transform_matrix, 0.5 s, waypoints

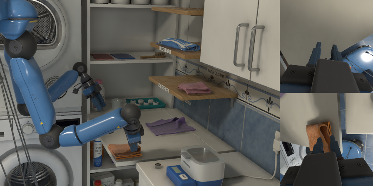R 507 -263 63, 24 52 -82, 1 -85 -53, 22. L 494 195 104, 46 -21 -87, -67 -73 -18, 30. Base. Camera -9 -1657 677, 35 90 -25, 94 -35 3
right matrix: 0.969 0.011 0.245 0.507 -0.121 -0.846 0.519 -0.263 0.213 -0.533 -0.819 0.063; gripper: 0.022
left matrix: 0.592 -0.665 0.456 0.494 -0.655 -0.726 -0.209 0.195 0.470 -0.175 -0.865 0.104; gripper: 0.030
base: 0.000 0.000 0.000

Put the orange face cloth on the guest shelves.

right matrix: 0.971 0.017 0.239 0.507 -0.088 -0.902 0.422 -0.269 0.223 -0.431 -0.874 0.087
left matrix: 0.591 -0.665 0.456 0.494 -0.655 -0.726 -0.209 0.195 0.470 -0.175 -0.865 0.104
